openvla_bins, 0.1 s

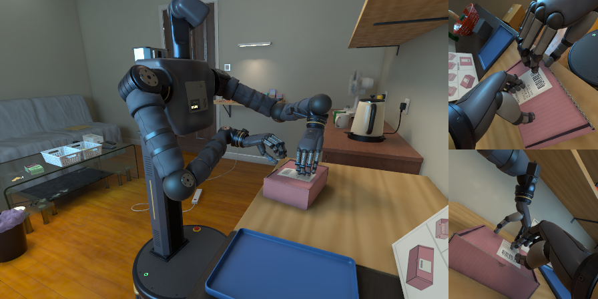R 198 28 832, 62 77 -15, 58 -59 -56, 25, tips 15 27 124, 21 67 125, 4 66 125, -13 68 122, -27 69 109. L 286 59 822, 12 89 45, 56 -43 70, 62, tips 15 -8 124, 21 -84 125, 4 -86 125, -12 -86 122, -28 -88 109. Base. Camera 1154, -1 -95 -31

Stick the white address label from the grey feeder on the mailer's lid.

127 128 128 128 128 128 65 128 128 128 128 128 128 128 128 128 128 128 128 128 128 128 128 128 128 128 128 128 176 128 128 128 128 127 128 128 128 128 128 128 128 128 128 128 128 128 128
